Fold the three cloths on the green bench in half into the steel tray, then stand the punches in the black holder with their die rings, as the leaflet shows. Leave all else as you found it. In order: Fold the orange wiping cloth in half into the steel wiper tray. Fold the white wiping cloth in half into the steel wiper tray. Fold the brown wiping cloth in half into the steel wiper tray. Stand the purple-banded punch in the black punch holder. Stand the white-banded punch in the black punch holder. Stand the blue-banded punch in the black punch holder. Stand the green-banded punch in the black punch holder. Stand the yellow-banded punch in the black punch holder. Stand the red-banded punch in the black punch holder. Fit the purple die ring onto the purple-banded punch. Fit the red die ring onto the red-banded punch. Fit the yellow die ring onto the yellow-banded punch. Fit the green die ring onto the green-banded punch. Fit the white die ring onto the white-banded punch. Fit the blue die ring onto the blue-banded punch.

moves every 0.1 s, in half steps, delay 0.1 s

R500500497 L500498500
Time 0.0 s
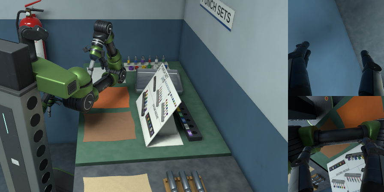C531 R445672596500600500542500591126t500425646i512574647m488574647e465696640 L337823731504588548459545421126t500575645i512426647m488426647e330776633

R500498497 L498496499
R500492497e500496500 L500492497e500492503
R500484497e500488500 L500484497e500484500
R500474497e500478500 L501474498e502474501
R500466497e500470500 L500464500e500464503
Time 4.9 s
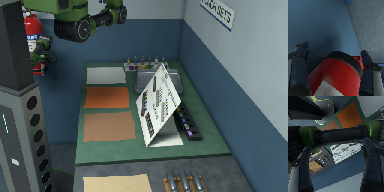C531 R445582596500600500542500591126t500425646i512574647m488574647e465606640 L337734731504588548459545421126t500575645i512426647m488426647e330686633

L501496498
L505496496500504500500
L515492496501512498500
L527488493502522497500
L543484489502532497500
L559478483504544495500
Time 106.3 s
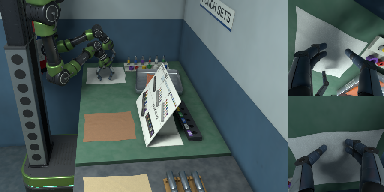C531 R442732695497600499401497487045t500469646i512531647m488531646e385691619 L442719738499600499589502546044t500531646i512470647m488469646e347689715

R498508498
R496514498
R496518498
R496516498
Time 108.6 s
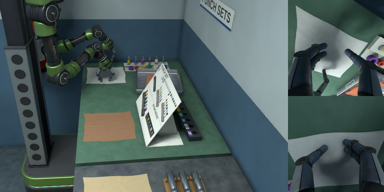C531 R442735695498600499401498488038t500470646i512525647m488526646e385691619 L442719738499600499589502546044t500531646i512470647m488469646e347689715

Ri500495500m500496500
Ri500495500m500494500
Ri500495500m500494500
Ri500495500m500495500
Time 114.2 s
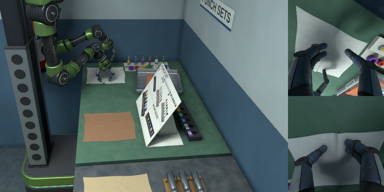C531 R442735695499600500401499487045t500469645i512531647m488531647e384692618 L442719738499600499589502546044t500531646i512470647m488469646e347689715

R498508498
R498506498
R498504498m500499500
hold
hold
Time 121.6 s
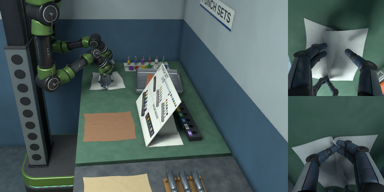C531 R447734671500600500401500487000t500498641i512509644m488509645e375692603 L442728714500600501597500523044t500531646i512470647m488469646e342688724

R508500455 L499506474500508500500
R505498468 L498504482500506500500
R502500480
L498500496
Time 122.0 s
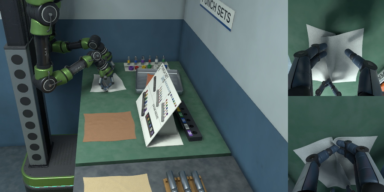C531 R448734664500600500401500487000t500498641i512509644m488509645e371691601 L442729710500600500598500519044t500531646i512470647m488469646e342688725

hold
hold
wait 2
L492500499t500506500i500494500m500495500
L488502499500502500500t500512500i500488500m500489500
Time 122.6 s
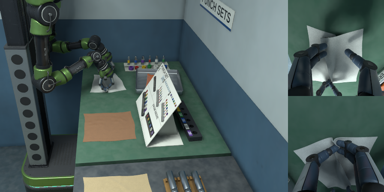C531 R448734663500600500401500487000t500498641i512509644m488509645e371691600 L442729709500600500598500518045t500532646i512470647m488469646e342688725

L480504500
L478506502500504500500m500493500
R498498500 L472508501500504500500
L468508503
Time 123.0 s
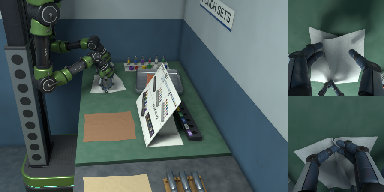C531 R449735662500600500401500487000t500498641i512509644m488509645e371691600 L441730709500600500599500517067t500543646i512459647m488459647e340687726

L463508505500504500500
L491496505500500498500 B500500500
hold
hold
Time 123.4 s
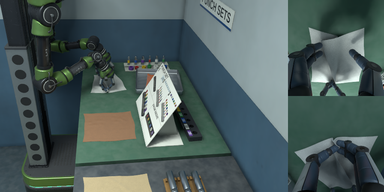C531 R449735662500600500401500487000t500498641i512509644m488509645e371691600 L441729708501600500599499516067t500543646i512458647m488458647e338687726

hold
hold
L496498504
L502498502
L508498501
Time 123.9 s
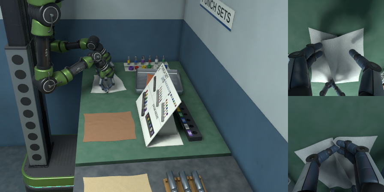C531 R449735662500600500401500487000t500498641i512509644m488509645e371691600 L441729708501600501599499516067t500543646i512458647m488458647e339687726

L514498497
L517498496
hold
hold
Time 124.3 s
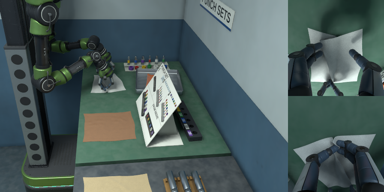C531 R448734663500600500401500487000t500498641i512509644m488509645e370691600 L442729709501600500599499516068t500543646i512458647m488458647e342688726

hold
hold
hold
hold
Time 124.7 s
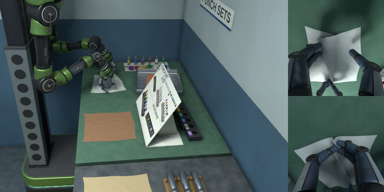C531 R449734662500600500401500487000t500498641i512509644m488509645e371691600 L443729708501600500599499516068t500543646i512458647m488458647e343688725

hold
hold
L498504500
L498512500
L498518500
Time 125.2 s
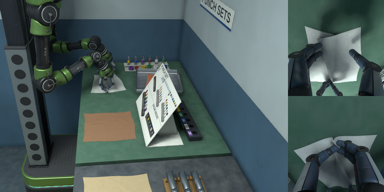C531 R449734662500600500401500487000t500498641i512509644m488509645e371691600 L443729708501600500599499516068t500543646i512458647m488458647e343688725

L498522500
L498520500
L498514500
L500508500
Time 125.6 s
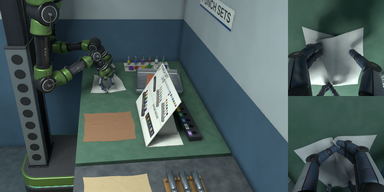C531 R449734662500600500401500487000t500498641i512509644m488509645e371691600 L443733708501600500599499516068t500543646i512458647m488458647e342688726

L498506500
L498506500
hold
L498504500
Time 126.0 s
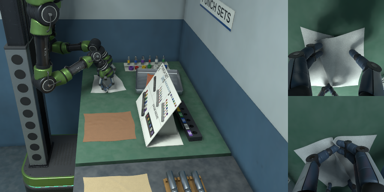C531 R449734662500600500401500487000t500498641i512509644m488509645e371691600 L443734708501600500599499516068t500543646i512458647m488458647e342688726

L498506500
hold
L498506498
hold
hold
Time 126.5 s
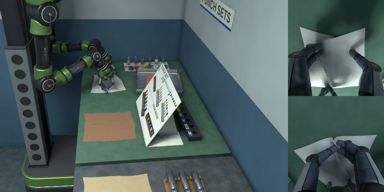C531 R449734662500600500401500487000t500498641i512509644m488509645e371691600 L443735708501600500599499516067t500543646i512459646m488459646e342688726

L500500500500500500500
L500500500500500502500m500499500
L500502500500498504500i500499500
L500500500497498506500
L500498500497498508500
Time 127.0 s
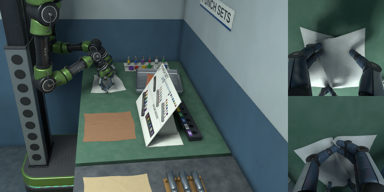C531 R449734662500600500401500487000t500498641i512509644m488509645e371691600 L443735708499600500599501516067t500543646i512458646m488458646e343688725

L500498500497498510500
L500496500497498512500
L500496500497498510500
L502498500499498510500
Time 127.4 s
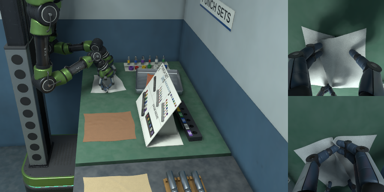C531 R449734662500600500401500487000t500498641i512509644m488509645e371691600 L443734708494600499598506517068t500543646i512458646m488458646e346689724

hold
hold
L498500500
hold
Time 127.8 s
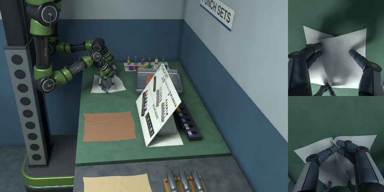C531 R449734662500600500401500487000t500498641i512509644m488509645e371691600 L444734708490600498598510518068t500543646i512458646m488458646e348690723

Lt500500499
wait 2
L498502500
hold
L498502500t500500501
L500502500
L504502498
L506504499t500500501
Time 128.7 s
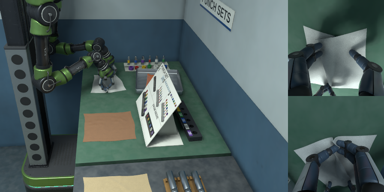C531 R449734662500600500401500487000t500498641i512509644m488509645e371691600 L444734708490600498598510518068t500543645i512458646m488458646e348690723

L510502497
L512502497
L515502495
L516502496t500505500
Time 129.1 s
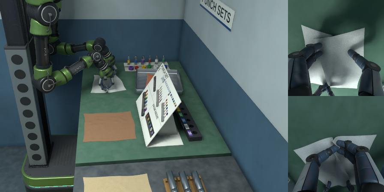C531 R449734662500600500401500487000t500498641i512509644m488509645e371691600 L445734708490600498598510518064t500539646i512458646m488458646e350690723

L516500496t500506500
L518500496498500502500t500507500
L518502496t500507500
L520502496
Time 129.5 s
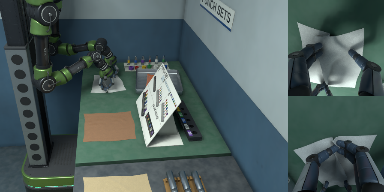C531 R449734662500600500401500487000t500498641i512509644m488509645e371691600 L448734707490599498598510518066t500541646i512458646m488458646e352691722

L521502494t500506500
L521500494
L521500492t500506500
L519502492
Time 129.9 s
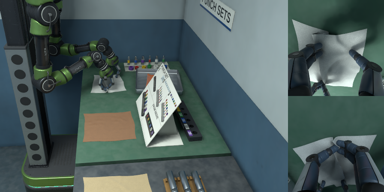C531 R449734662500600500401500487000t500498641i512509644m488509645e371691600 L451734707490599498598511518068t500543645i512458646m488458646e356691722

L521502492
L519500492
L519500492
L519502492
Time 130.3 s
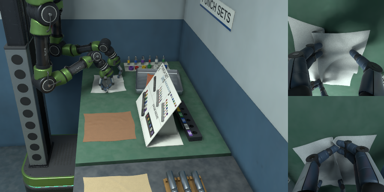C531 R449734662500600500401500487000t500498641i512509644m488509645e371691600 L454734706490599498598511518069t500544645i512458646m488458646e359692721

L519502492
L517500492
L517500494t500503500
L515502493
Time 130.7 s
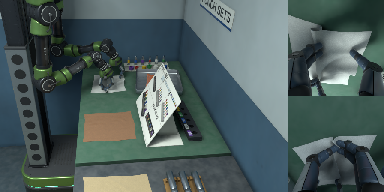C531 R449734662500600500401500487000t500498641i512509644m488509645e371691600 L457734704490599498598511518069t500545645i512458646m488458646e362692720

L515502493t500502500
L513500493t500502501
L511500493t500502501
L509500495
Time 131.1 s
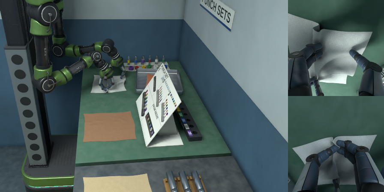C531 R449734662500600500401500487000t500498641i512509644m488509645e371691600 L459734704490599498598511518068t500544646i512458646m488458646e365692720

hold
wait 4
Lt500503500
L500496500
L500492498
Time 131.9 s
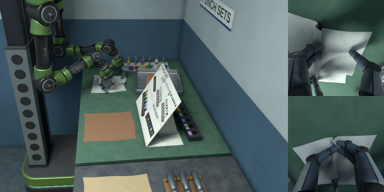C531 R449734662500600500401500487000t500498641i512509644m488509645e371691600 L460734703490599498598511518068t500543646i512458646m488458646e366692720

L500486498500502498500
L500480498i500501500m500501500
L498476500t500492499i500506500m500506500
L498476500502504498500t500483498i500513499m500513499
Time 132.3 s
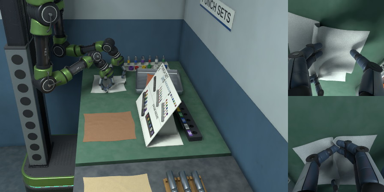C531 R449734662500600500401500487000t500498641i512509644m488509645e371691600 L460732703490599498598510518070t500546646i512458646m488458646e366692720

L496480502502504496500t500495500i500506500m500506500
L490484503501506494500t500493500i500511500m500511500
L484486504501506494500t500496501i500504501m500504501
L475486508501506494500t500495500i500504500m500504500
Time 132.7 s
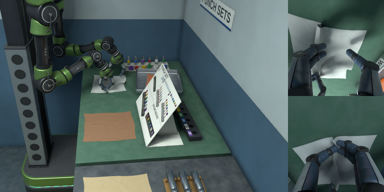C531 R449734662500600500401500487000t500498641i512509644m488509645e371691600 L460729703492600499599508515047t500534645i512470646m488470646e365692720

L467488509501506494500t500495500i500505500m500505500
L463492511501508492500t500495500
L461494510501508492500t500495499m500503499
L461496510501508494500t500486496i500510498m500510498
